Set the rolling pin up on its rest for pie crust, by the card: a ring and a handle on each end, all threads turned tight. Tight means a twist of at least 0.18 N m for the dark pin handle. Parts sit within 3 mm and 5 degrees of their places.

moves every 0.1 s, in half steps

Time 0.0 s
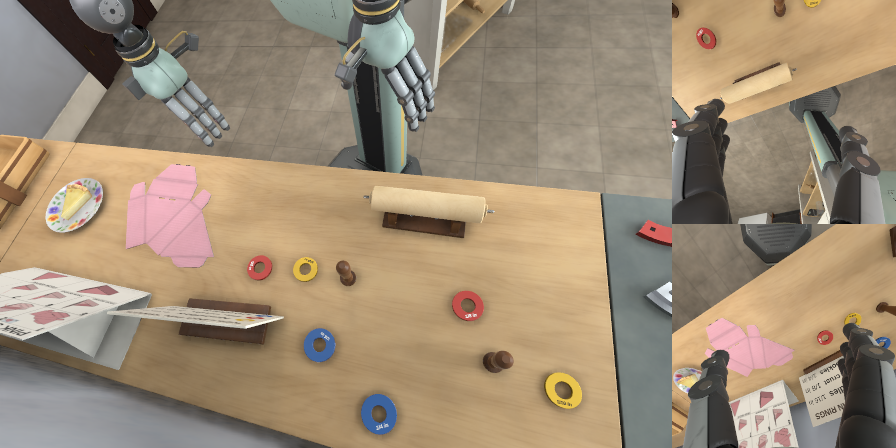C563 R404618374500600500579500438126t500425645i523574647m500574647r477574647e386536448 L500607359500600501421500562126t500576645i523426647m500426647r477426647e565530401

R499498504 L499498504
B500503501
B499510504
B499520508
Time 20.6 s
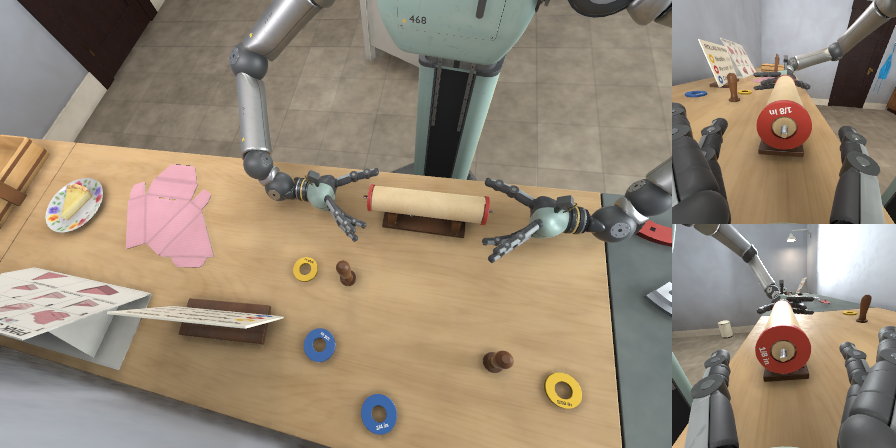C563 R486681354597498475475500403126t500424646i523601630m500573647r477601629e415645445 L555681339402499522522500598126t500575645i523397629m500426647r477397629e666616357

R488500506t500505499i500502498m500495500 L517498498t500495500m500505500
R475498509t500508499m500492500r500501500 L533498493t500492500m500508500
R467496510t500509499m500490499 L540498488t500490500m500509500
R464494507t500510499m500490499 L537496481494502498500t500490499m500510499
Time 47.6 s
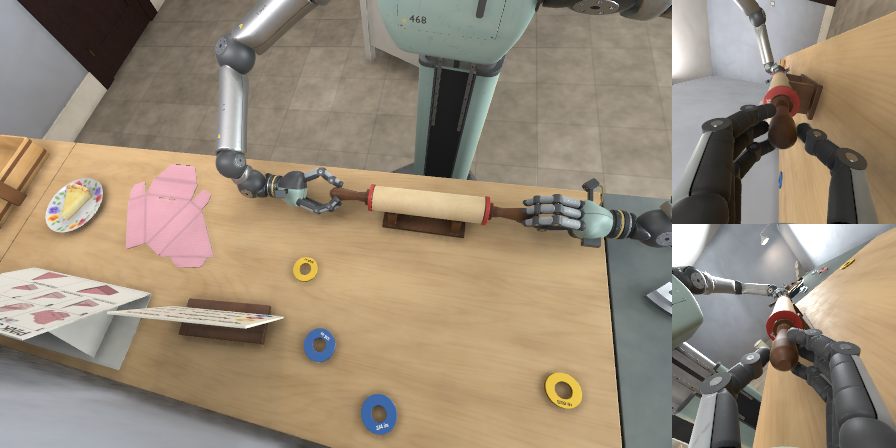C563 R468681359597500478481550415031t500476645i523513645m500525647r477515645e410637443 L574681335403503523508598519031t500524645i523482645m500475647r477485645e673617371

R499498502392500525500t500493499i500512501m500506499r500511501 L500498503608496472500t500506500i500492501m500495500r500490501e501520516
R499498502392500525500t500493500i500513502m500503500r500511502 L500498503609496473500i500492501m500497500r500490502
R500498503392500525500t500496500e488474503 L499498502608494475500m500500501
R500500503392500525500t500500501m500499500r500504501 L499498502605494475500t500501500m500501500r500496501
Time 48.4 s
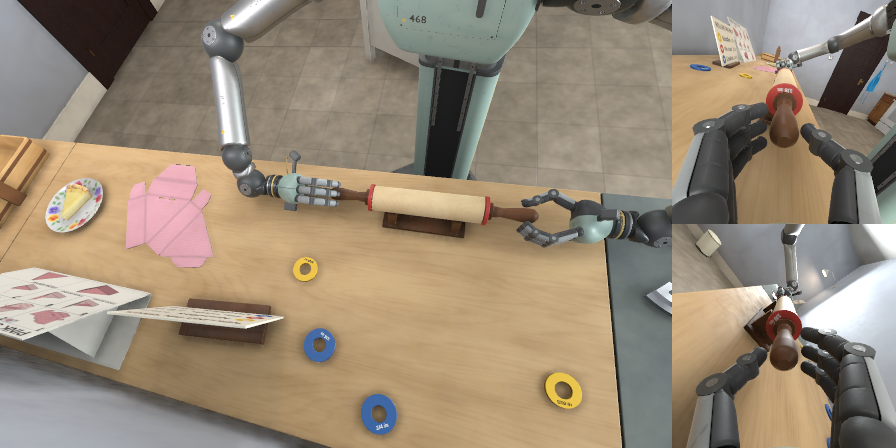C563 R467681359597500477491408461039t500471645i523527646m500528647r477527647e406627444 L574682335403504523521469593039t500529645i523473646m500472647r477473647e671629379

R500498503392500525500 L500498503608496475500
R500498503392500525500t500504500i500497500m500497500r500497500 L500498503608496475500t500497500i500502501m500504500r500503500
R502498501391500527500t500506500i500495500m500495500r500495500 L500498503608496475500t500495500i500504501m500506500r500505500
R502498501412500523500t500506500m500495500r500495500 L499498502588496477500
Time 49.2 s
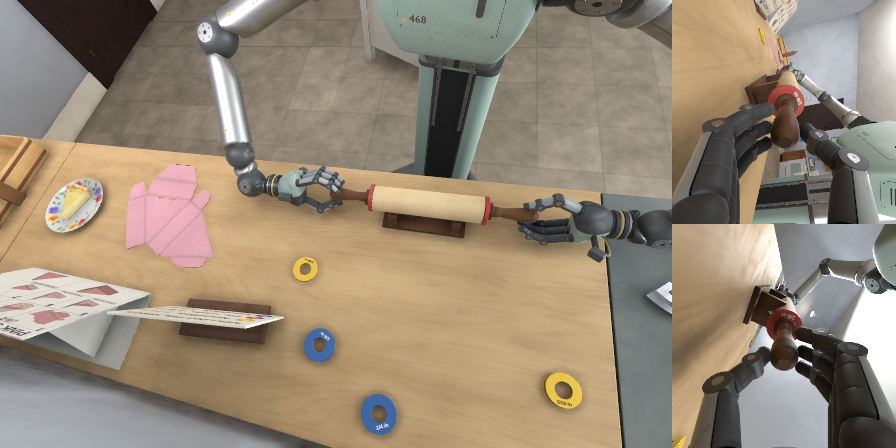C563 R467681359597500477512414549028t500477645i523521646m500523647r477520647e405624443 L574682335403504524504405531029t500525645i523480646m500479647r477479646e667640382

R500498503522500494500t500509497i500498499m500496499r500498499 L500498503478500506500t500489497i500503498m500504498r500502499
R500498503563500483500t500512496i500496499m500494498r500496499 L502498501435502515500t500489497
R500498503596500478500 L502500501404504522500t500490497i500503499m500506498r500504499
R502500501607500476500m500491498r500497500 L502500501395504525500m500508498
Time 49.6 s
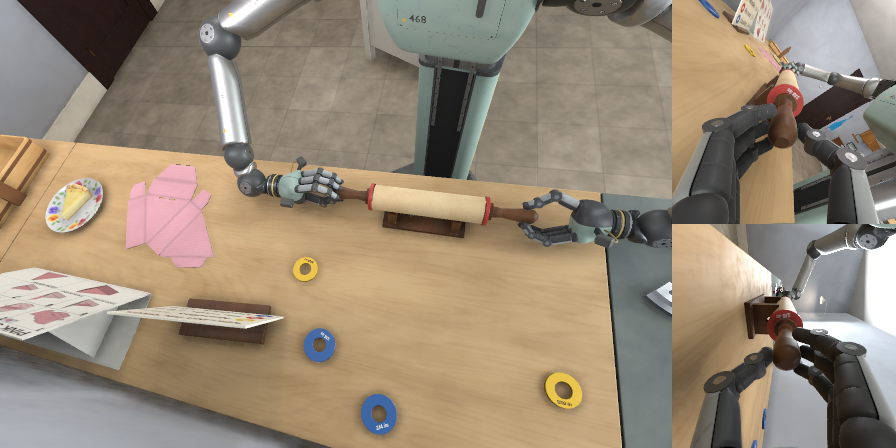C563 R468681359597501477501400499026t500480644i523518645m500524647r477517645e405625444 L574681335403504523515434573027t500522644i523483645m500477647r477482645e668636381

R500498500608500475500i500498499r500498499 L502498501392504525500i500502500m500509498
R500498500606500474500m500489497e506510499 L500498500392504525500r500501500
R499498502608500475500 L500498500391506527500
R499498502608500475500i500499500r500499500 L500498500391506527500t500491497i500501500e509462482
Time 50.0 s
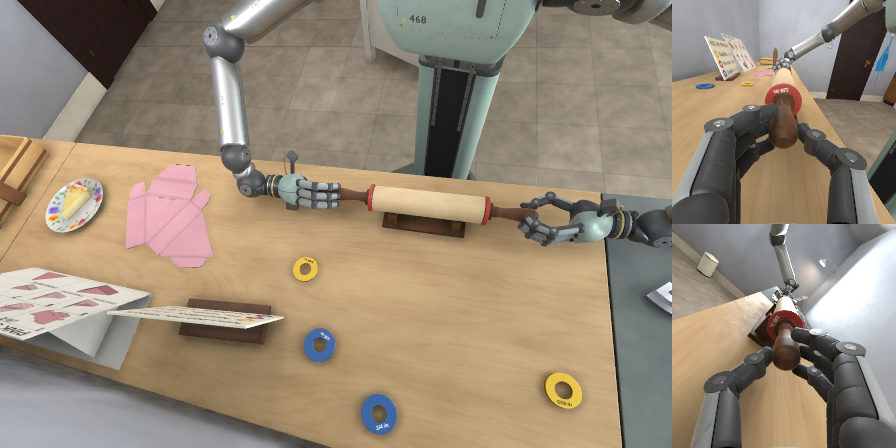C563 R467681359597501478484433427026t500480644i523517645m500524647r477515645e406628444 L574681335403504524524511596027t500522644i523485645m500478647r477484645e671629378

R500498500606502474500 L502498501392504525500m500509498r500501500
R499498502606502474500 L500498503392504525500
R499498502608500475500 L499498502392504525500
R500498500607500476500 L500498500394506526500
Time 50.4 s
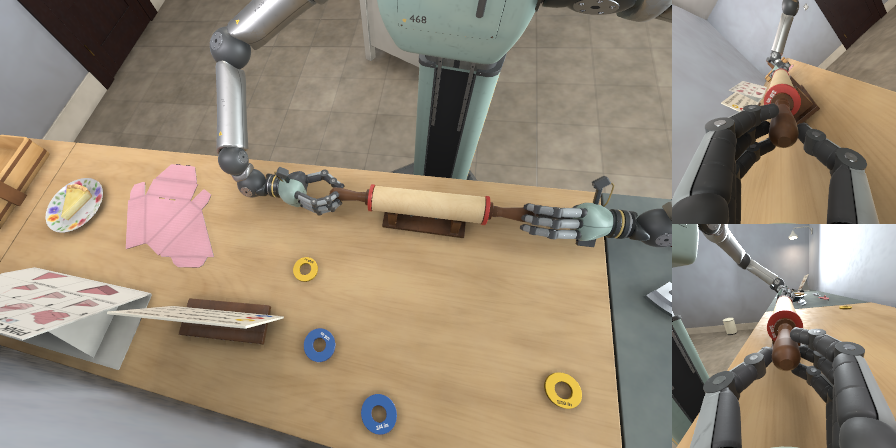C563 R468681359597500477478511403026t500480644i523516645m500524647r477514645e408633444 L574681335403504523516582555026t500522644i523485645m500478647r477484645e673622375

R500500500605500475500 L500498503395506525500
R500500500606502474500 L500498503393504524500
R500500500608502475500t500505499m500494499e508518493 L500500503392504525500t500495499m500506499
R500500500607500476500t500501500m500499500 L500500503392504525500t500501500m500501500
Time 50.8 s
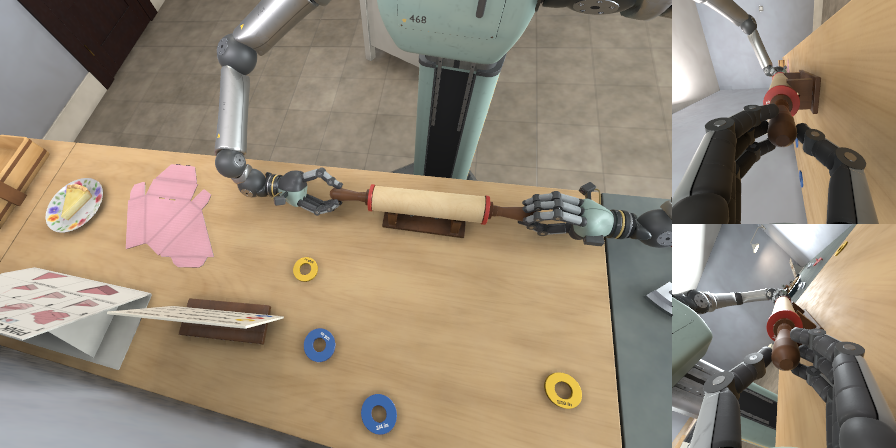C563 R467681359597500477486581443027t500479645i523516645m500524647r477514645e411638443 L574681335403503523498597478027t500521644i523485645m500476647r477484645e673617371

R500500500568500484500t500499500i500501500m500501500r500501500 L500500503433502514500t500502500i500499500m500501500r500499500
R500500503482500504500 L499502504519500495500t500502500m500501499
R500500503416500521500t500500499i500502500m500502500r500502500 L500500503583496481500t500502500i500498500m500501499r500498500
R502500501394500526500t500500499i500502500r500502500 L500498503605494475500t500502500i500498500m500500499r500498500e502516517
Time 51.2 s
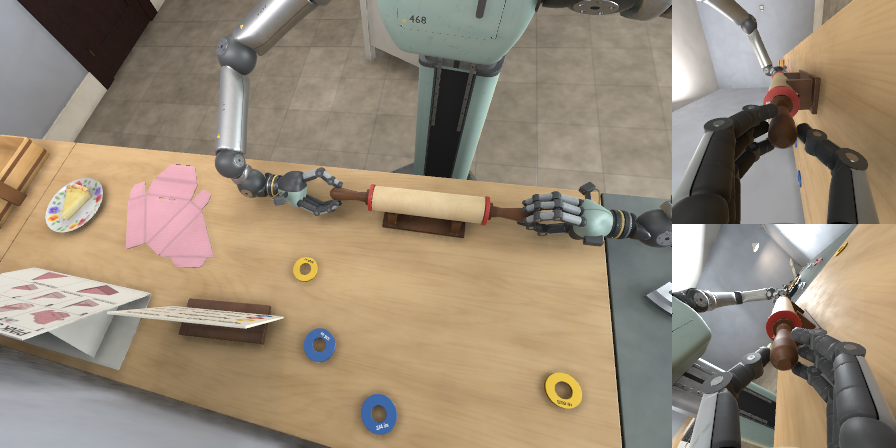C563 R467681359597500477484574434030t500477645i523517645m500524647r477515645e411637443 L574682335403504523501599489030t500523644i523484645m500475647r477483645e673617371

R502500501392498525500t500497499i500505500m500505500r500505500 L500498503606496474500t500505500i500495500m500496500r500495500
R499500502392498525500t500494500i500508501m500505500r500509501 L499498502608496475500i500491501m500495500r500492501
R499498502392500525500t500493500m500503499r500509501 L500498500608496475500i500491501r500492501
R500498503392500525500t500496500i500506501m500500499r500507501 L500498503606496474500t500503500m500500499r500494501
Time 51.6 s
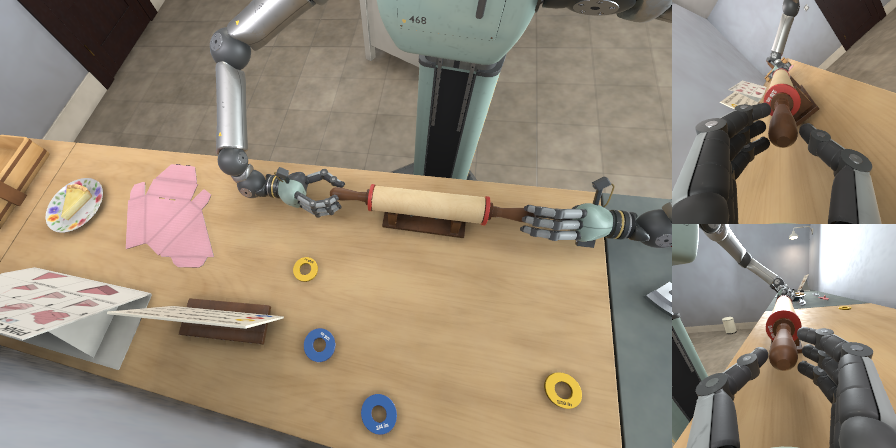C563 R468681359597500477477489403040t500471645i523524646m500529646r477524646e408633444 L574682335403504523520567572039t500528644i523476646m500471647r477475646e673622375

R500498503391500527500m500498500r500504501 L500496503608496475500t500502501i500496501m500501500
R500498503394500526500i500502501 L500498503608496475500r500498501
R500498503392498525500e491476495 L500498503608496475500
R499498502392498525500r500501500 L500498503605496475500
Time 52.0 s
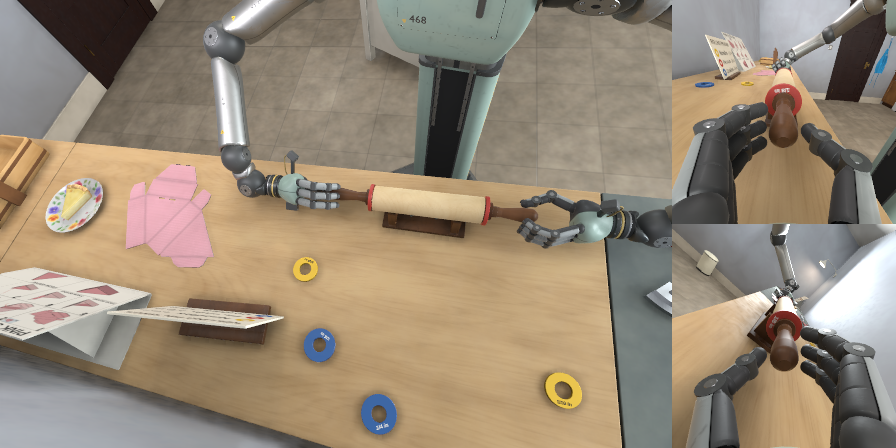C563 R468681359597500477485425436039t500470645i523527647m500527647r477527646e406629444 L574681335403504523523499597040t500529645i523473647m500472647r477473647e671629378

R499498502394500526500 L502498501605496475500
R502500501395500525500 L499498502606496474500
R502500501392500525500t500502500i500497500m500497500r500497500 L500498503609496473500t500496500i500503500m500504500r500503500e487530510
R500498503392500525500t500506500i500495500m500495500r500495500 L500500503608494475500t500494500i500505500m500506500r500505500
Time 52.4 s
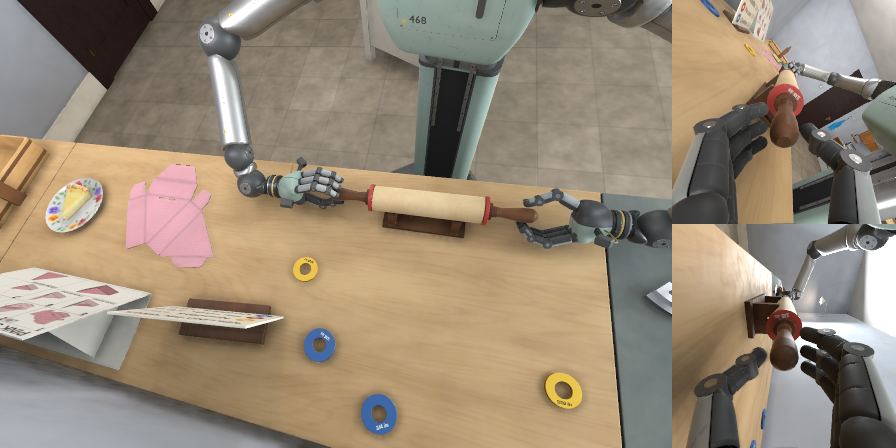C563 R468681359597500477505402521037t500471645i523526647m500526647r477526646e405625443 L574682335403504524511419558036t500528645i523474647m500474647r477474647e668637381

R500498503413500521500t500509500i500495500m500495500 L502498501587496479500r500505500
R500498503456500511500t500504500i500495500m500495500r500496500 L499498502544498489500t500494500i500505500m500506500r500505500
R499498502488500503500t500504500i500495500m500495500r500496500 Lt500499500i500501500m500502500r500502500
Rt500501500i500499500m500499500r500499500 Lt500495498i500501499m500502499r500501499
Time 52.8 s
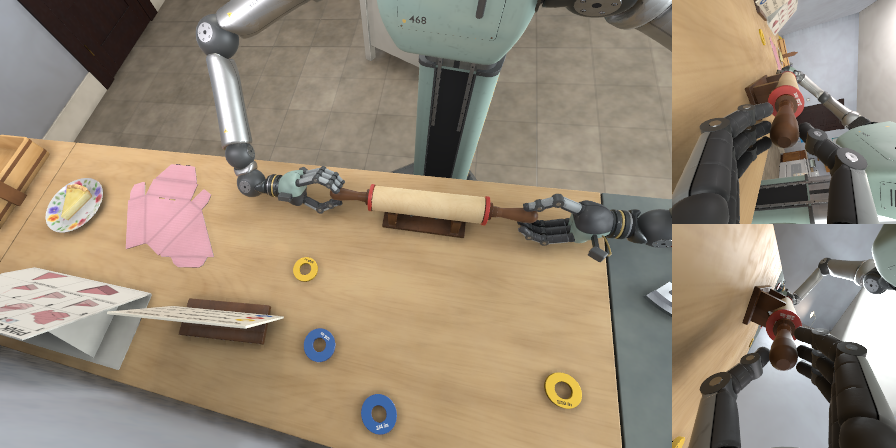C563 R467681359597500477512414549028t500476645i523520647m500522647r477521646e405624443 L574681335403504523504405531029t500525646i523479646m500478647r477479647e666640383

Rt500506498i500499499m500498499r500499499 Lt500491497i500502499m500503498r500502499
R502500501522500494500t500510497i500497499m500495498r500497499 L500498503479502507500t500488496i500504499m500505498r500504499
R502500501564500486500t500510497i500497499 L500500503438504515500
R500498503596500478500t500510497i500496499m500492498r500496499 L502500501404504522500i500503499m500507498r500503499e515466487
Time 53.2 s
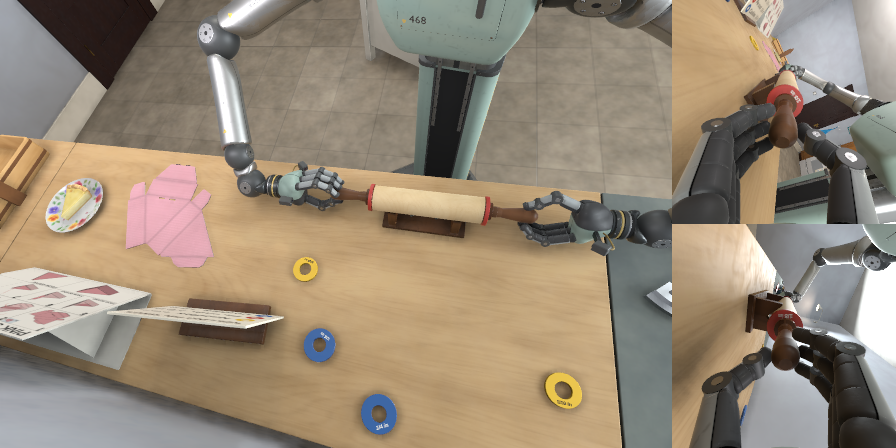C563 R468681359597501477505402519026t500479644i523518646m500523647r477518645e405625443 L574681335403504524511419558027t500522644i523482645m500478646r477482646e667639382

R500498503605502475500 L502500501392504525500m500508498r500502499
R500498500606502474500m500490498e504512501 L500500500391504527500i500502500
R500498500606500474500i500498500 L500500500391504527500r500501500
R500498500608500475500r500499500 L502498501392504525500
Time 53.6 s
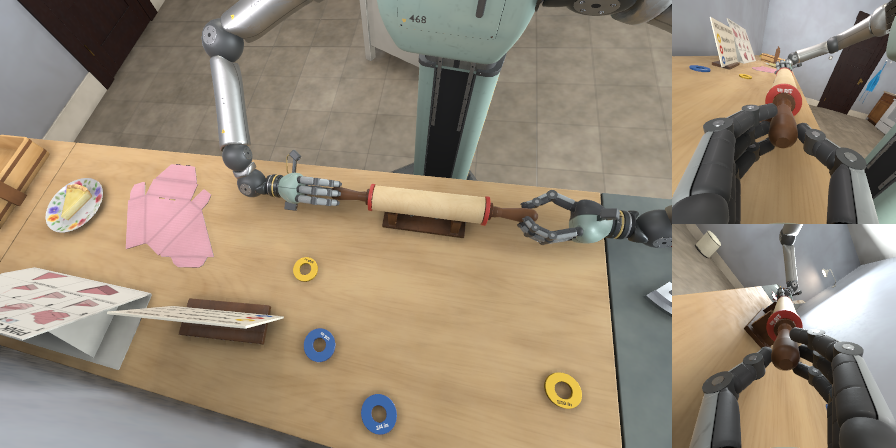C563 R468681359597500477487419442026t500479644i523515645m500523647r477516645e406627444 L574682335403504523523491597027t500522644i523484645m500477646r477484645e670631379

R500498500608500475500m500490497 L500498500392504525500
R499498502606500474500 L500498500392504525500
R500498503608500475500 L502498501391504527500
R502498501607500476500 L502498501392506525500
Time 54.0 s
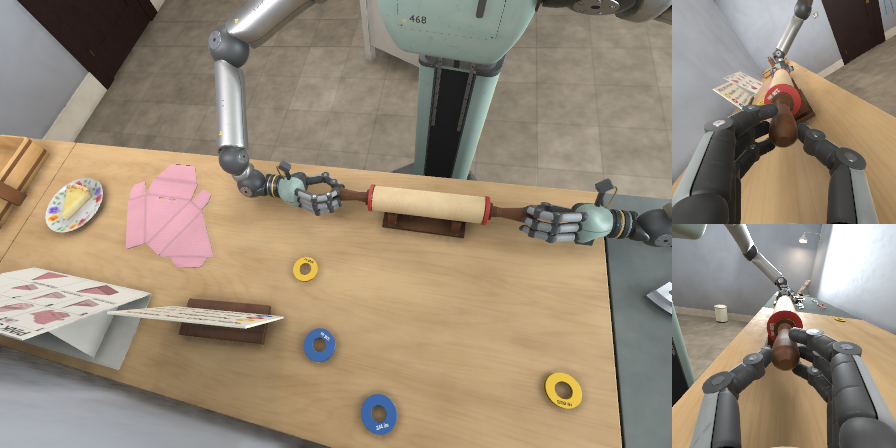C563 R468681359597500478478490403026t500479644i523514645m500523647r477516645e408632444 L574682335403504523519567571026t500522644i523484645m500477646r477484645e672624376

R500498500608502475500 L499498502392506525500e503466477
R499500502608502475500 L500498503392504525500
R499500502608500475500 L500498503392504525500
R500500500606500474500t500505499m500495499e510518490 L500498503392504525500t500495499m500505499
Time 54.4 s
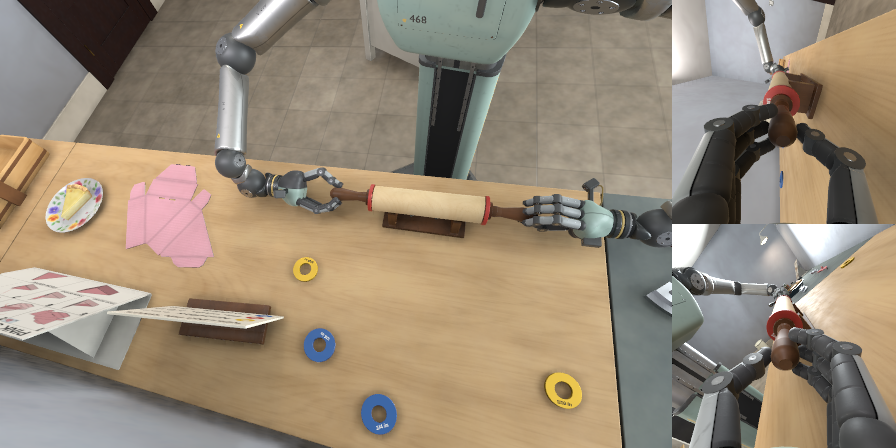C563 R468681359597500478483568428026t500479644i523514645m500522647r477516645e410637443 L574681335403504523503600498026t500521644i523484645m500477647r477484645e673618372

R500500500606502474500t500501500m500499500 L500498503392506525500t500501500m500501500
R500500503565500485500t500499500i500501500m500501500r500501500 L500500503435504515500i500499500m500501500r500499500
R500500503481500505500 L500500503519498495500t500501500m500500499
R500500500416500521500t500499500i500502500m500501500r500502500 L500498503582496480500t500501500i500498500r500498500
